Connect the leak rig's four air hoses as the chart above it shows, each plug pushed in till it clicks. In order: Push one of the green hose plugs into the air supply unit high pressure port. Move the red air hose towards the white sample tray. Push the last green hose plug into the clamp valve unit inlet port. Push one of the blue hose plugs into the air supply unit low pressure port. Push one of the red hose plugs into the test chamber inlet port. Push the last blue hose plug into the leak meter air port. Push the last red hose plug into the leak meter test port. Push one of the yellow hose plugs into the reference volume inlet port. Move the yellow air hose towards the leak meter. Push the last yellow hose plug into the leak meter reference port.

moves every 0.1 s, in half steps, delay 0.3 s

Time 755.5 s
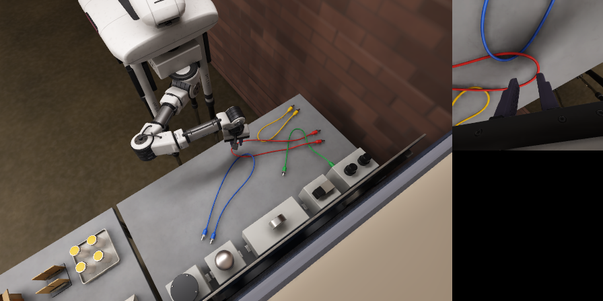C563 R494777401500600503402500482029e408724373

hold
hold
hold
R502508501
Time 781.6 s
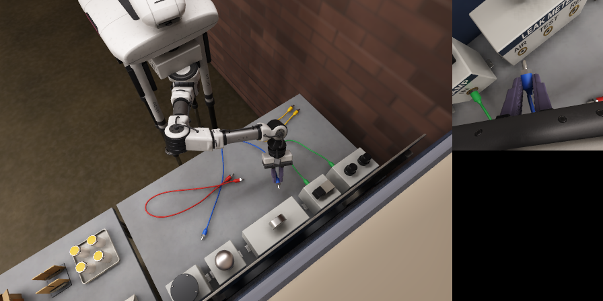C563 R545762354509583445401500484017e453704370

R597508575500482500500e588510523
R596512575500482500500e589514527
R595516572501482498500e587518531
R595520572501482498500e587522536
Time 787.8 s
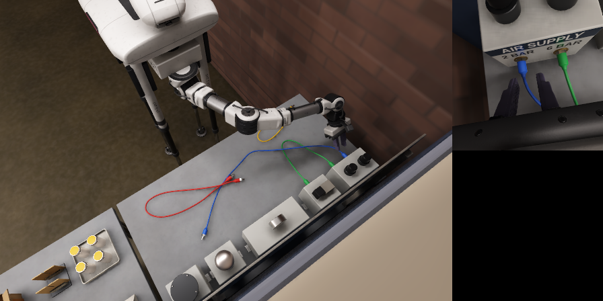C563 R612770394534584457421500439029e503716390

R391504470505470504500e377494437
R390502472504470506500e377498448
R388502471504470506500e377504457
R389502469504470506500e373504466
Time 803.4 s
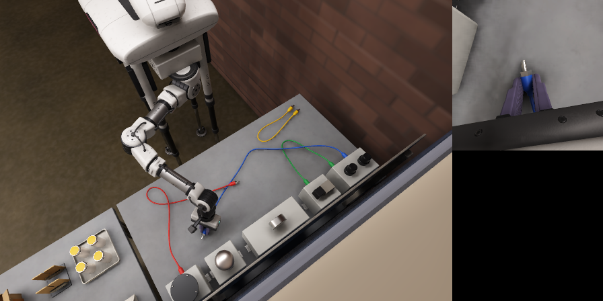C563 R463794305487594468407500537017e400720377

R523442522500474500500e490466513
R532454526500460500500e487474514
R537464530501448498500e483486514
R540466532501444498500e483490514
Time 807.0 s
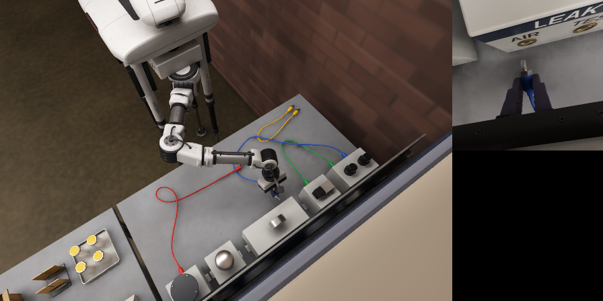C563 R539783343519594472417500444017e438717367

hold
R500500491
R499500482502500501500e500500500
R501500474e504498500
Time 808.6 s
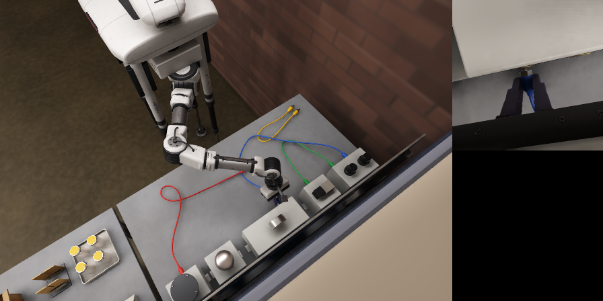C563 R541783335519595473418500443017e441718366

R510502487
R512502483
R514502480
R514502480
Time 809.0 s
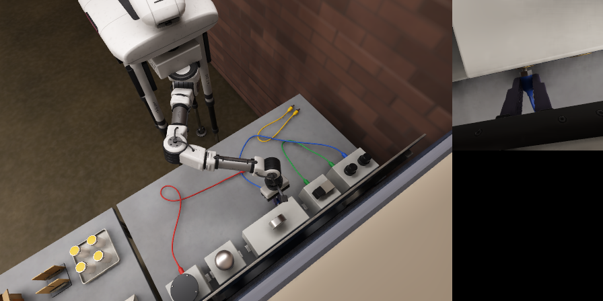C563 R541783334518595474418500443017e442719366

hold
R507502490
R504502495
R501502498
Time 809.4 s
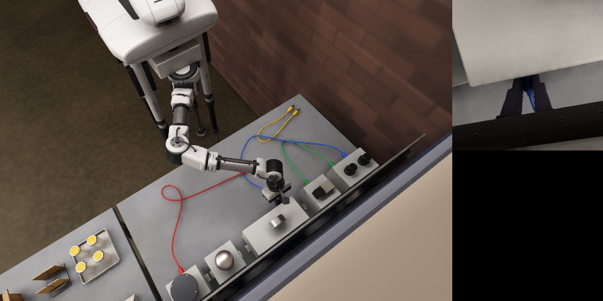C563 R542783333517595475418500443017e444719366

R499502502e497492501
R498502504
hold
hold
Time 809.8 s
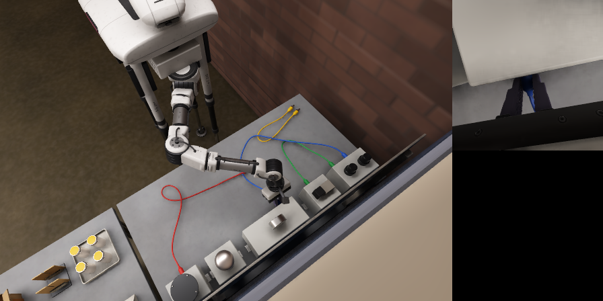C563 R542783333518595474418500443017e443719366

hold
hold
hold
hold
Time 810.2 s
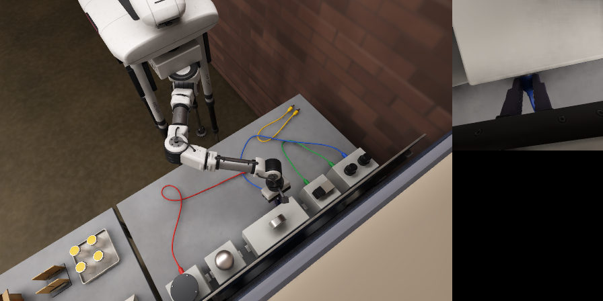C563 R542783333519594473418500443017e442718366

hold
hold
hold
hold
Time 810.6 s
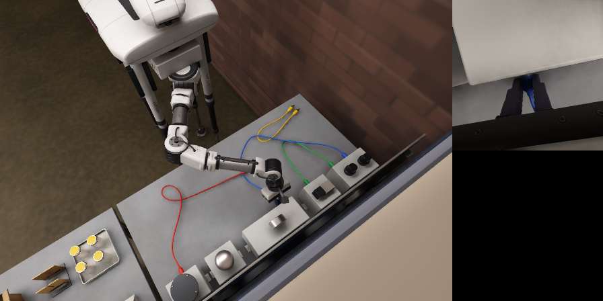C563 R542783333519594473418500443017e442718366

hold
hold
hold
hold
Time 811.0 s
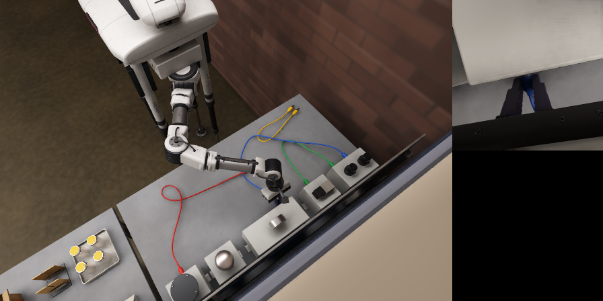C563 R542783333519594473418500443017e442718366

hold
hold
hold
hold
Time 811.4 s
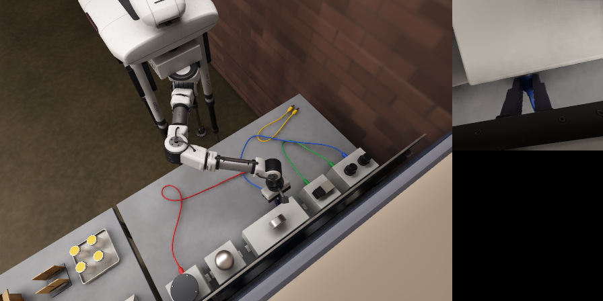C563 R542783333519594473418500443017e442718366

hold
hold
hold
hold
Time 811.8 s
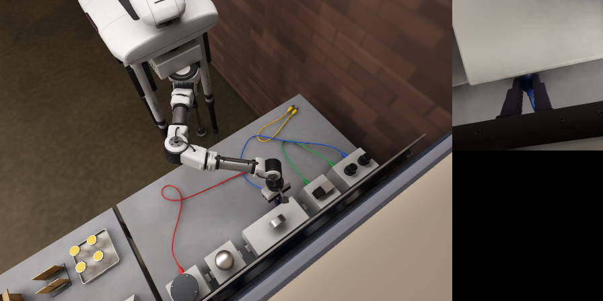C563 R542783333519594473418500443017e442718366

hold
hold
hold
hold
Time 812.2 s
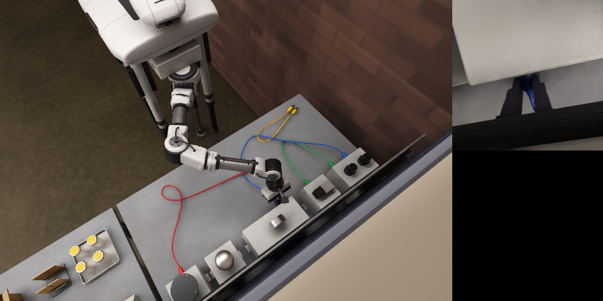C563 R542783333519594473418500443017e442718366

hold
hold
hold
hold
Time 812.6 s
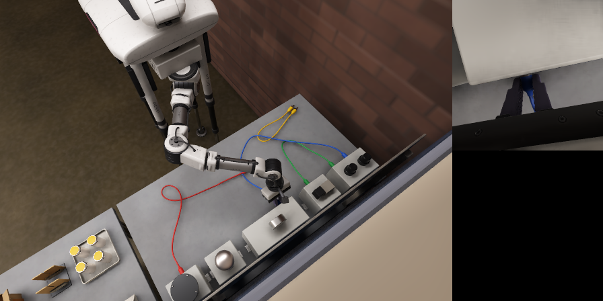C563 R542783333519594473418500443017e442718366

hold
hold
hold
hold
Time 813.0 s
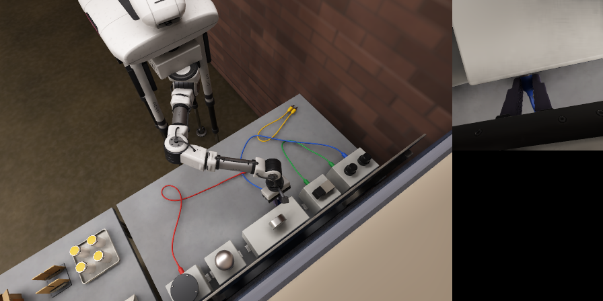C563 R542783333519594473418500443017e442718366

hold
hold
hold
R498500504502500501512
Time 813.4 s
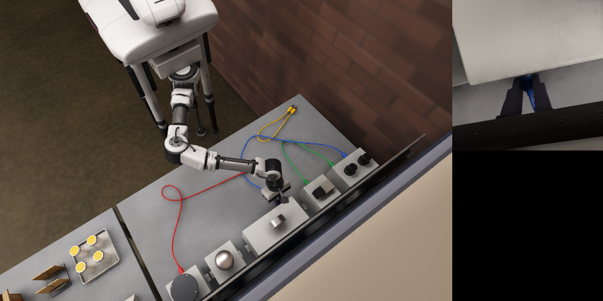C563 R542783333519594473418500443017e442718366

hold
hold
hold
hold
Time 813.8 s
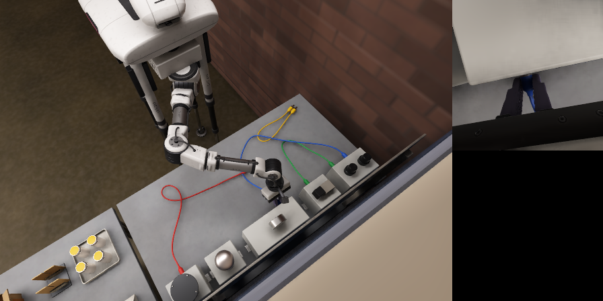C563 R542783333519594473418500443017e442718366

hold
hold
R499494502
R496480505
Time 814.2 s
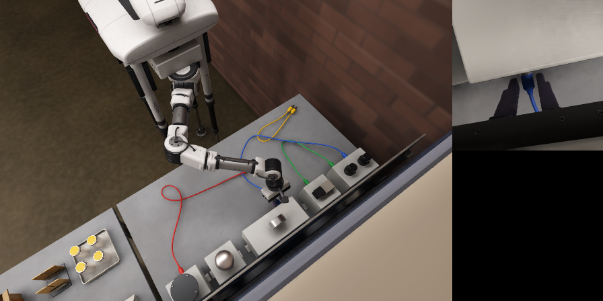C563 R542783334519595473418500443029e442718366

R490458513500498500500
R483434523500496500500
R472432533500484500500e460462510
R462446540500470500500
R453472545500456500500
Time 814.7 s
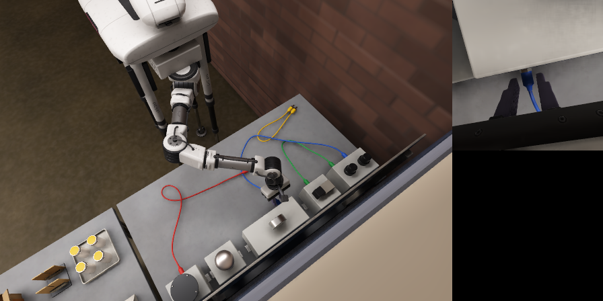C563 R541778335519595474418500442029e439715367

R447492548500446500500
R446504550500440500500e420520512
R444504549500438500500e423520515
R444506551501438498500e424526518
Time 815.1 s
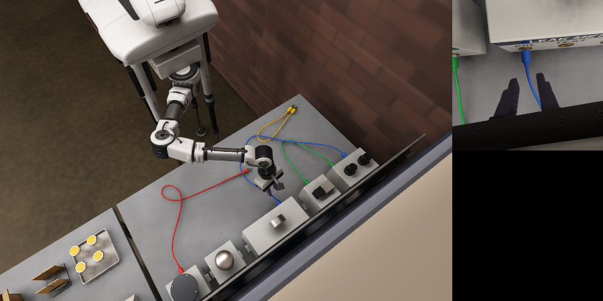C563 R534768342524594477430500429029e430711369

R444506551501438498500
R444506551500438500500
R444506551500438500500
R444510551502440501500e444536521
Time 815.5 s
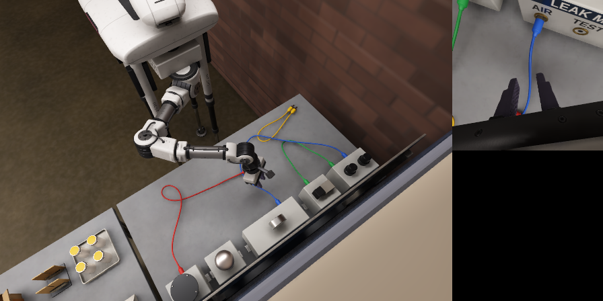C563 R521769354532594490471500404029e410717373

R445516552502440501500e453532520
R455528550500446500500e466532517
R471546544500454500500e475538511
R488550532502470501500
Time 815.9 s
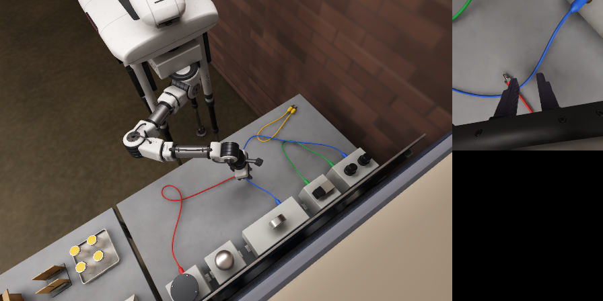C563 R509771364533594505514500401029e399724377

R499542517502486501500
R503526508
R503512503
R502502501
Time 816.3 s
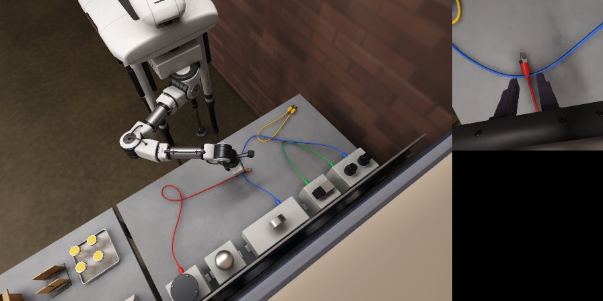C563 R504778372531594514540500408029e396730378

hold
hold
R502504501
R504512502500498500500
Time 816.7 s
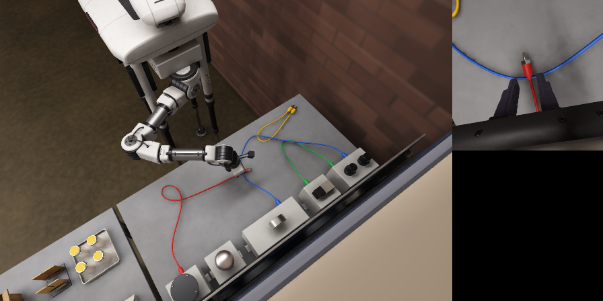C563 R504782373531594514541500409029e397732378

R507524503
R511534505500498500500
R513540506500498500500
R515540507e514514493
R513534506
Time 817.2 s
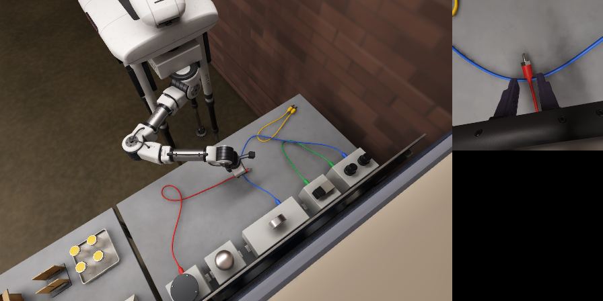C563 R505785373531594515542501409029e398735377

R509526504
R504516502
hold
hold
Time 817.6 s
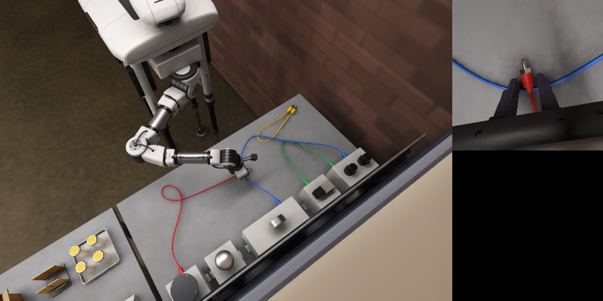C563 R508792374530594515543501410029e400737376

R500500500500500500472
hold
hold
hold
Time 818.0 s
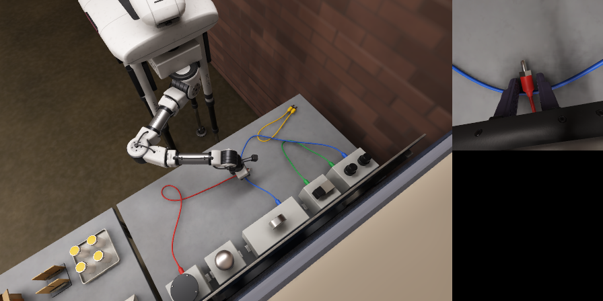C563 R508794375531594515543500410029e400738376

hold
hold
hold
R498488499
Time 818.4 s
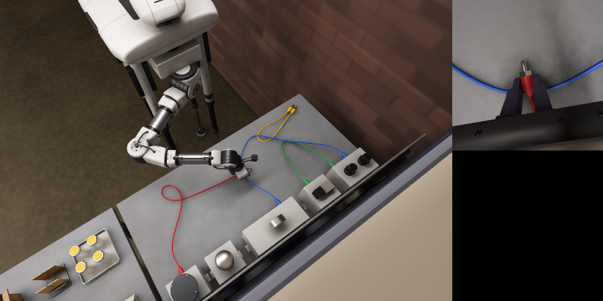C563 R508794374531594515543500410017e400738376

R496472498
R492446494500502500500
R491428487500506500500e490462502
R495424478500518500500
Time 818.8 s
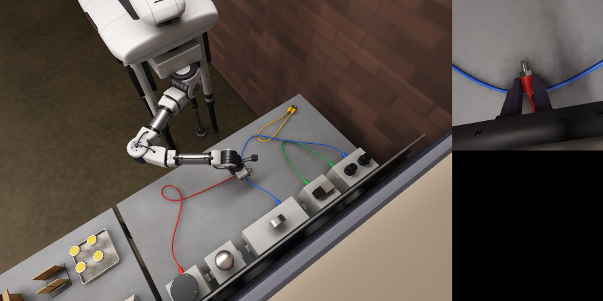C563 R508792374531594515543501410017e400737376

R502434468500532500500
R510456458500546500500e504462500
R515478452500554500500e510462498
R518490451500556500500
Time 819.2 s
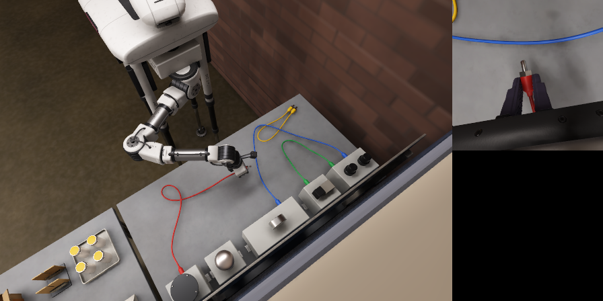C563 R507780372531594513538500407017e399731377

R518494451500558500500
R518496451500558500500
R518498451500558500500e524474491
R516500450500558500500e528470491
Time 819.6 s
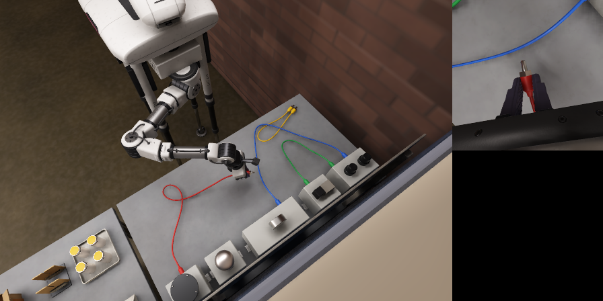C563 R510774362534594500498500400017e401723376

R515500452498558499500
R515500452497558501500
R516504450499556502500
R520512447500554500500e549486485
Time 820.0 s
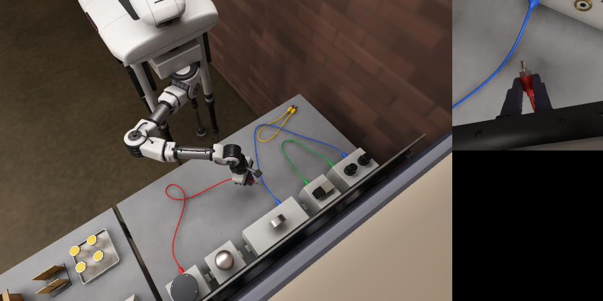C563 R514774352531594487458501409017e407718374

R521524444500550500500e551494484
R524534447500536500500e550508483
R523542454500522500500e542520484
R520538465500512500500
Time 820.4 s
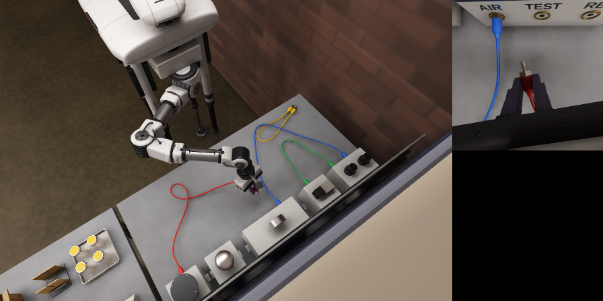C563 R517775343524594476430500429017e413716372

R514528478
R507514490
hold
hold
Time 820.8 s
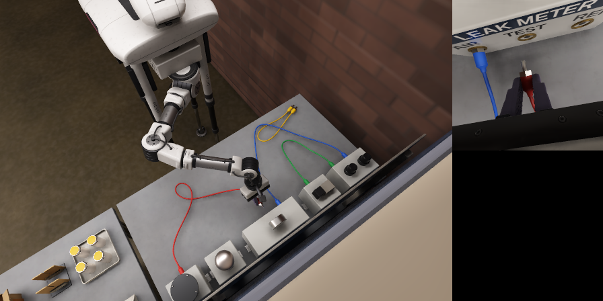C563 R522782333519594473418500443017e422718369

hold
R500498491498500499500
R499498482
R498498475
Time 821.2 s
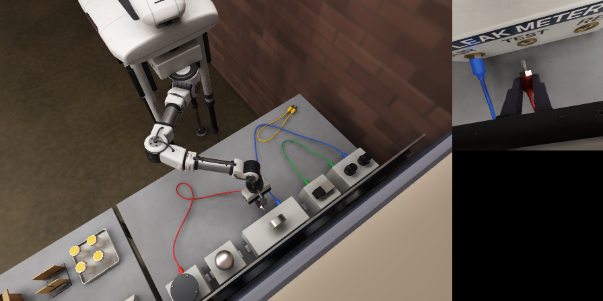C563 R522784332519594472417500444017e423720368

R502498472498500499500
R505498474
R509500480
R510500483
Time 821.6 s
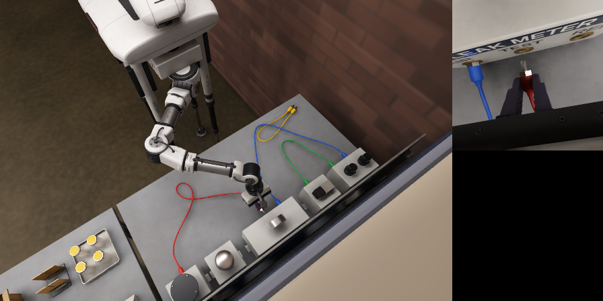C563 R522784328519594472417500444017e424720368

R510500487
R507500490
Re504494500
hold
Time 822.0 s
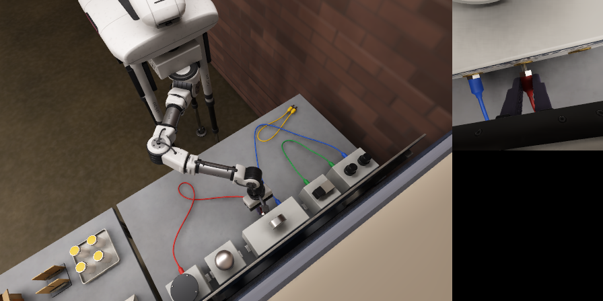C563 R524784324519594471417500444017e426721367

hold
R505500494
R508500486
R513500482
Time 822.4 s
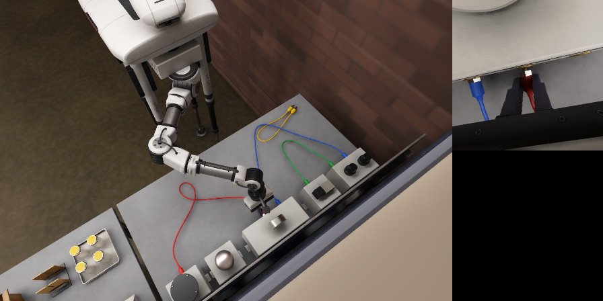C563 R525784323519594471417500444017e427721367

R514500478
R514502480
hold
R507502490
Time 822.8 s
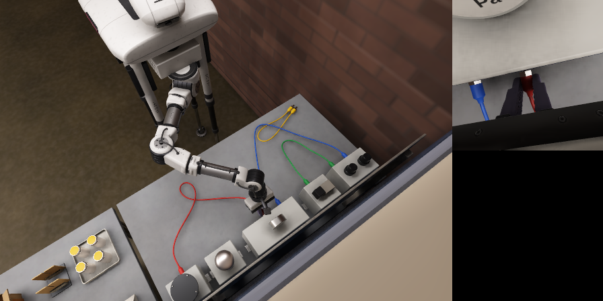C563 R526783322518594472417500444017e429721367

R502502495
R501500498
R499500502
hold
R499500502
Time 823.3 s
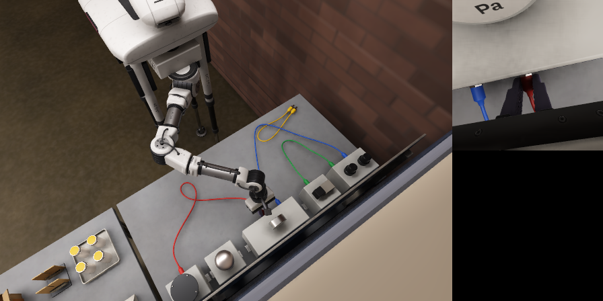C563 R526784322519594471417500444017e428722367

hold
hold
R499500502500500500512
hold
hold
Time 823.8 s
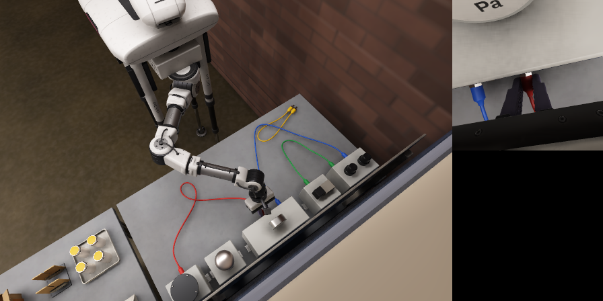C563 R526784322520593471417500444017e428722367

hold
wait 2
R498494504
R495482506
R493462515e489474506
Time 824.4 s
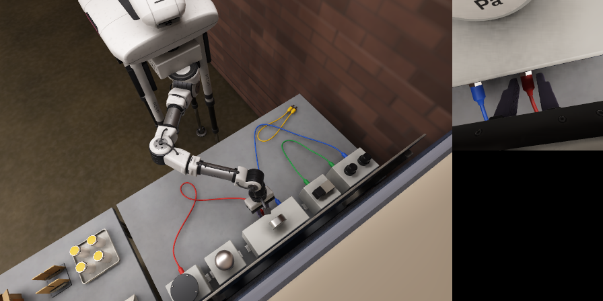C563 R525784322520594471417500444029e428722367

R491440524500498500500e482462510
R494432541500492500500e482458511
R504442559502482501500
R521464580502470501500
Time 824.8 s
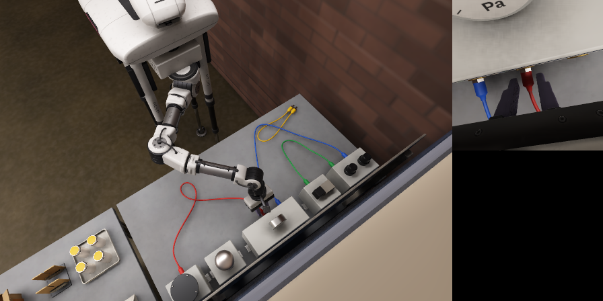C563 R525778324520594471417500444029e426717368

R535486597502460501500
R543500608500456500500e507498499
R546504611500454500500e512500497
R545502613500452500500e518504495
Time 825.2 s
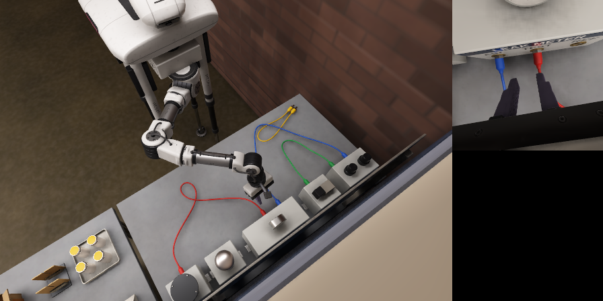C563 R525769335523594473425500434029e423713369

R545502613503452499500e523510493
R543502612503452499500e532508493
R543502612502454501500e541506492
R542502614500454500500e545508492
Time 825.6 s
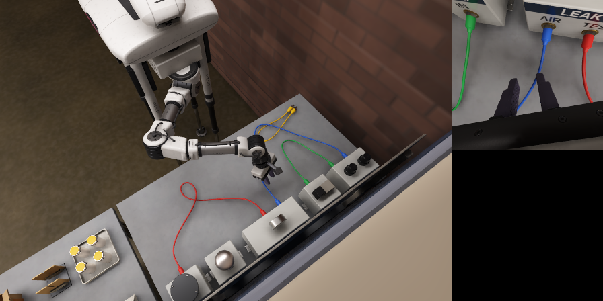C563 R535769360531594483453499412029e427714368

R542504614500452500500e553508494
R543504612502452501500e560508494
R543504612502452501500e568510496
R542502614500454500500e572512498
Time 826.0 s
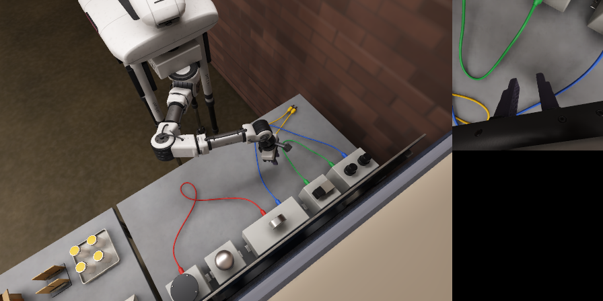C563 R543769381534594493480500402029e434715367

R541502613500454500500e576510502
R541502613500454500500e581510506
R541504611502452501500e585506512
R541504613503452499500
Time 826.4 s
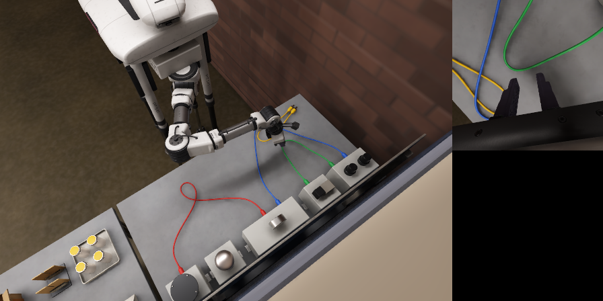C563 R552770407534594506518500402029e451717367

R539502612501452498500
R540506611500454500500
R540516609500456500500e598512536
R539530597500462500500
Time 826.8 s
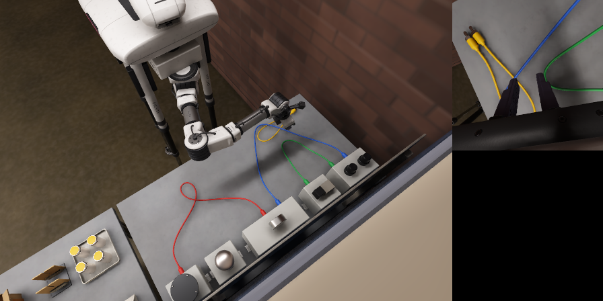C563 R559771427530594516546500411029e465718369

R532542579500472500500
R523546555501484498500
R515538529501492498500
R508524512
